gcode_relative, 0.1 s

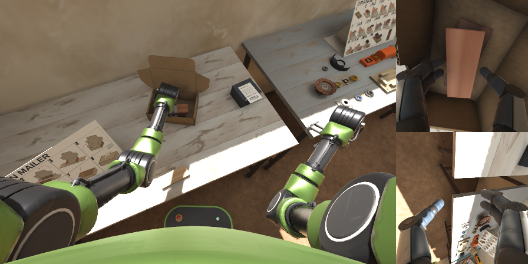R 454 -499 142, 42 0 -91, 75 55 35, 68, tips 0 -43 145, 12 42 147, -12 42 147. L 655 141 36, 0 0 -100, 99 11 0, 69, tips 0 44 146, 12 -42 147, -12 -42 147. Base. Camera 96 0 902, 44 1 -90, 2 -100 0

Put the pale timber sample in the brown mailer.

T1 G91 G1 X0.0 Y0.0 Z0.0 A0.0 B0.0 C0.0 S69.0
T2 G91 G1 X-0.1 Y0.3 Z17.2 A0.0 B0.0 C0.0 S69.2
